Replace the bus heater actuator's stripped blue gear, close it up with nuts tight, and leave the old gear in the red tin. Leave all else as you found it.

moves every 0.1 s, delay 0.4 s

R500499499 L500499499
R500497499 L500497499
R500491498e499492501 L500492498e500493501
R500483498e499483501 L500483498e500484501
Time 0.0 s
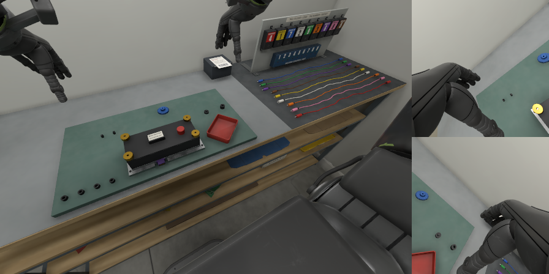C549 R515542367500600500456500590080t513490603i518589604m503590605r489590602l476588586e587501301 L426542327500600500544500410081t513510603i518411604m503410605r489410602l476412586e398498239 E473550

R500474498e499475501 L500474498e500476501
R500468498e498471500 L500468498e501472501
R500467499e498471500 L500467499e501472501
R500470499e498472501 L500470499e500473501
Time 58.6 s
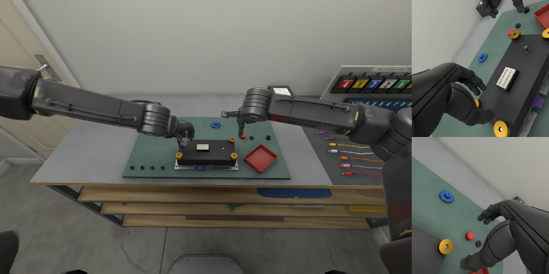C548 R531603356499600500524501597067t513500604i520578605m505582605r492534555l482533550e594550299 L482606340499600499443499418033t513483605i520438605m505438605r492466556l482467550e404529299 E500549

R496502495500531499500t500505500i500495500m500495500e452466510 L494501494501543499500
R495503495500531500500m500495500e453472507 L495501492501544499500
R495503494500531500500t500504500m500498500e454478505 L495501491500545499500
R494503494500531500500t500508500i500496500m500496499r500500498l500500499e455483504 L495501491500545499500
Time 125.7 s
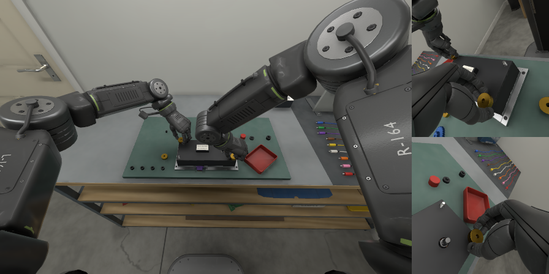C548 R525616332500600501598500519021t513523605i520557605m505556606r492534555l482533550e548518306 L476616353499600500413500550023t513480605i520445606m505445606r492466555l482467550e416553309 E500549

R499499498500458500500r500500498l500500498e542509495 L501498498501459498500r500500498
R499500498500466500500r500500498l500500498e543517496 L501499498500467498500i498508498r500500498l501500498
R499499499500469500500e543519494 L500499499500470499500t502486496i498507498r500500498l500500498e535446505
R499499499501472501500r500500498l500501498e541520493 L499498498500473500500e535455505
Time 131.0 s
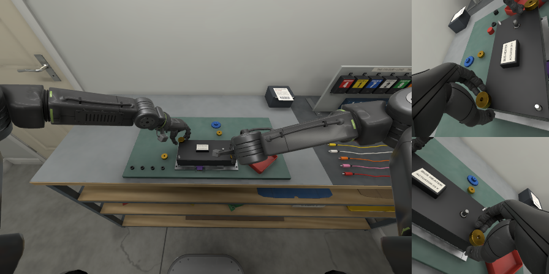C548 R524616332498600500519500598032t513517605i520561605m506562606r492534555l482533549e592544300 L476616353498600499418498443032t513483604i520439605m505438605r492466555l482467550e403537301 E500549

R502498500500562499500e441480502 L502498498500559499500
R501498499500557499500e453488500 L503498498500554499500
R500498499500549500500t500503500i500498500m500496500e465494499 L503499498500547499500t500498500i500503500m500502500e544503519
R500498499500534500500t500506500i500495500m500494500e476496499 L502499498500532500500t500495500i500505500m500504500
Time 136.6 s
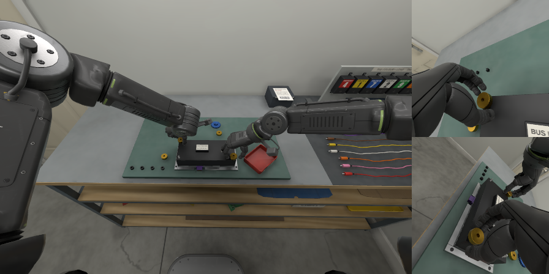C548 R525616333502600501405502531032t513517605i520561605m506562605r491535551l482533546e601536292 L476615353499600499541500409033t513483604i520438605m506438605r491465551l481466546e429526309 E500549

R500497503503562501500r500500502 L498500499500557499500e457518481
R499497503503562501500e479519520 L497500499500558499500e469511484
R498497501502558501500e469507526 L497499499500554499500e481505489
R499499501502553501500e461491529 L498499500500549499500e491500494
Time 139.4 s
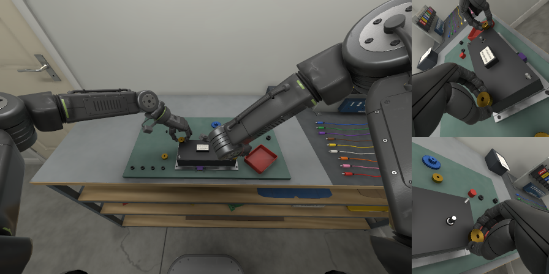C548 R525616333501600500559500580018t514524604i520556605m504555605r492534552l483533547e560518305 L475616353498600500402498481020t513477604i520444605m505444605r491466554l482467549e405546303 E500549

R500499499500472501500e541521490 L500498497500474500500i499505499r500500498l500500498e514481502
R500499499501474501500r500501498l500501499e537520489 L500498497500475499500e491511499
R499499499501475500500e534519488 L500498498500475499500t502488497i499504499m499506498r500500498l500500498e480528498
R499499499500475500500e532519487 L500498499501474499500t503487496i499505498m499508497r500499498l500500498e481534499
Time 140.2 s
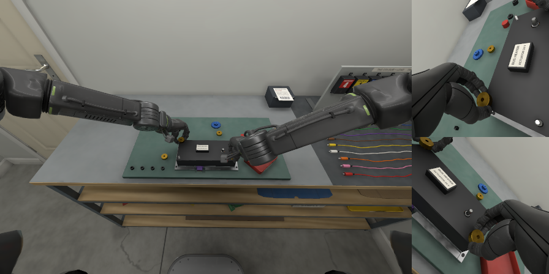C548 R525616332500600500487500599018t513524604i520555605m504555605r492535548l482534544e588528299 L476616353500600499439499421019t511476604i520444605m505444605r492466550l482467545e409528302 E500549

R500499498500446501500e496481498 L500498499501448500500e533504517
R499498500501455501500e493488502 L499498499501455500500e534497516
R499498501502462501500e503514501 L499498498500461501500r500499499l500499500e537490514
R499499500501464501500e510538500 L500499498500464501500e541484512
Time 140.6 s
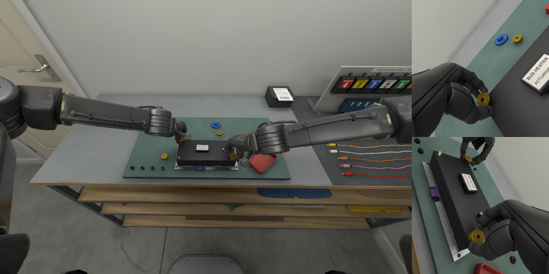C548 R525616332501600499432502573018t512525604i520555605m504556605r492535548l482534543e602535291 L476616353500600500494500400019t512477604i520445605m505445605r492465548l482466543e409539305 E500549

R499499499500457501500 L500499498499459501500e552477511
R500499499500447500500 L500499499500450501500e561475509
R499499498500439500500 L499498499500443501500e564479506
R499499498499436501500 L499498499500440501500e562488504
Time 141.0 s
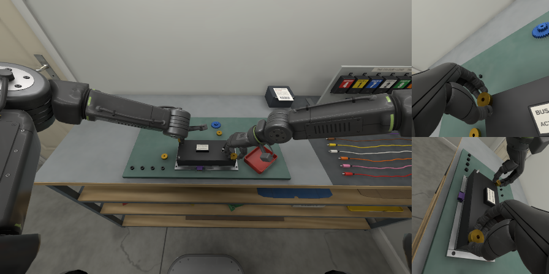C548 R525615333501600500407501537018t513524604i520555605m504555605r492535548l482534543e601533291 L476616353500600500536500407019t513477604i520445605m505445605r492464547l482465543e418538309 E500549

R499499498499443501500 L500498499500446501500e554493501
R498498498499453500500t498514496r500501499l500501499 L500498499500455500500e545496499
R498498498500469500500 L500498498500470500500
hold
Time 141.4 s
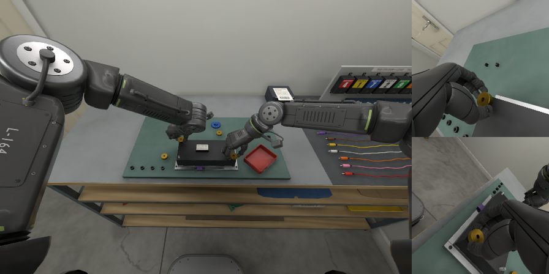C548 R525615333501600501405501470018t514524604i520555605m504555605r492535548l482534543e598548296 L475616353500600500586500448019t513477604i520445605m505446605r492464547l482465543e440529312 E500549

hold
R498499498500498499500 Lt501491498i499503499m501505498
hold
hold
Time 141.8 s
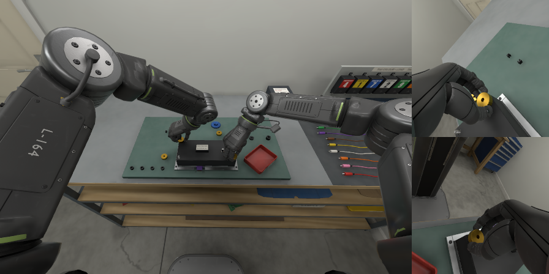C548 R525615332499600500426500433018t513523604i520555605m504555605r492536547l482535543e591551301 L475615353500600500599501486019t512477604i520445605m504445605r492464547l482465543e452527311 E500549

hold
hold
L498498498
hold
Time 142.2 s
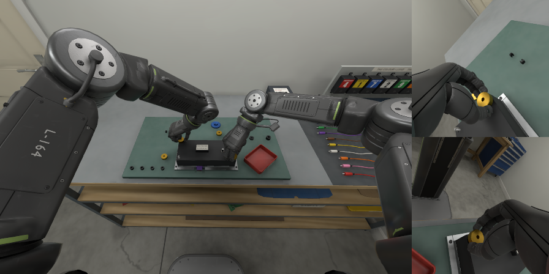C548 R525615332500600500427500432018t513523604i520554605m504554605r492536547l482535543e590551301 L475615353500600500599500488020t512477604i520444605m505445605r492464547l482465543e452527311 E500549

hold
R499499498500502500500t499513496m501495498 L498498498500501500500t500493498m499505498
R499499498500506500500t499506499i500498500m500498500 L498498498500505500500t500497499i500501499m500502499
R499499498501520500500t500499500i500501500m499500500e511495493 L498498498500519500500t500501500i500499500m500499500e498490497
R499499498501535499500t500499500m499501500 L499498498500533500500
R499499498501549500500t500498500i500502500m500502500 L499499498500547500500t500501500i500498500m500497500e473490497
R499499499500556500500t501498500i500502500m500503500e528484478 L499499498500554500500t500502500i500497500m500497500e453500499
R499499499500560501500t501496500i500505500m500505500 L499500499500557499500t500504500i500495500m500496500e445507499
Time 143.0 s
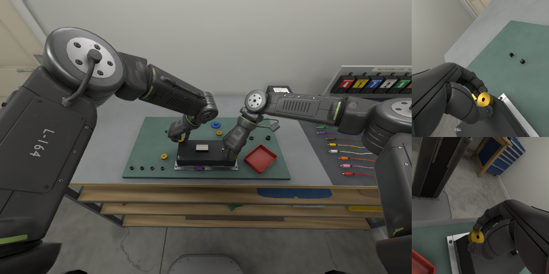C548 R524615332500600500424500435020t513523604i520555605m505555605r492536547l482535543e592550300 L475615353500600500599500484021t513478604i520444605m505445605r492464547l482465543e451526310 E500549

R498499500500560501500m501505499r500498502l500499501 L499500499500557499500t500503500m500496500r500500501l500500501e441511496
R499498499501554502500t500498500m501503500r500498505l500498504e501458492 L499500498500552499500i500498500r500503503l500500503e443516494
R499497497500547502500r500499504l500499503e499472495 L500499498500546499500r500502505l500502504e444521492
R497498496500542502500i500501500r500500503l501499505e507503494 L500499499500541499500r500501503l500501502e448525491
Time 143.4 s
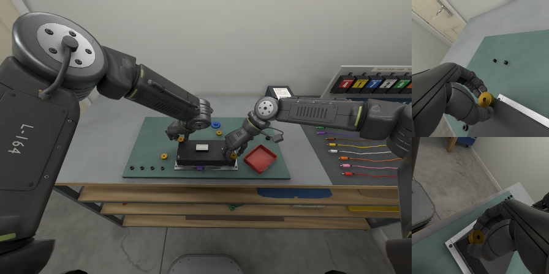C548 R524615333502600501401502484025t513520605i520557605m504558606r492536547l482535543e601545293 L475615353499600500577501436026t513480604i520441605m505442605r492464547l482465543e439524310 E500549

R497499497500546501500r500500502e513531494 L500500499500544499500r500500502l501502503e447530487
R499499500501554501500l501500503 L499500500500551499500r500500502e449526483
R500497503502561501500r500500502 L498500499500556499500l501501503e455520481
R499496503503563502500l500500501e483521517 L497499499500558499500r500500502e464514482
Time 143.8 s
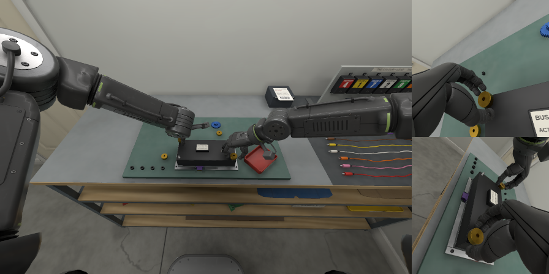C548 R525616333502600501408501539031t513517605i520561605m505562605r492534551l482533545e602535291 L476615353499600499534500406031t513482604i520438605m505439605r492466550l482466546e425527309 E500549

R499497502503560501500r500500502e473512524 L497500499500555499500t500501500r500500502e477507487
R499498501502554501500e464497528 L498499500501551499500e489503493
R500499500501550500500e456482529 L499498502501547498500r500500502
R500500499500549499500r500500501e444461530 L500498502501545498500
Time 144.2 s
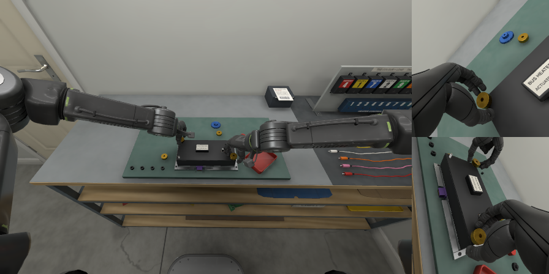C548 R525616332501600498444502583032t513517605i520562605m505562605r492534553l482533549e604545290 L476615353499600499478498402031t513482604i520438605m505438605r492466553l482468549e409535304 E500549

R501499499500549499500e433447526 L501498502501546498500
R501498500500553498500e424443521 L501498500501550499500
R502498501500557498500e423451513 L500499498500555498500
R502498500500561498500e428463507 L501499498500559498500
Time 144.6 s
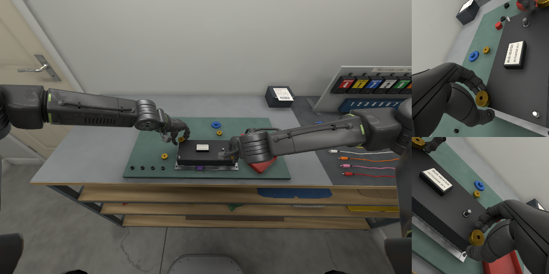C548 R524615332499600500506500600032t513517605i520562605m505562605r492534555l482533550e595545299 L475615352498600498426497433032t513483604i520438605m505438605r492466555l482468550e403537301 E500549

R502498500501563499500e437476503 L502499498499560498500
R501498499500560499500e448485501 L503498498500557498500
R501498499500553499500t499501500m500499500e460492500 L502498498500551499500m500501500e543507521
R500498499500540500500t499505500i500496500m500495500e471495499 L502499498500538500500t500496500i500505500m500505500e537499516
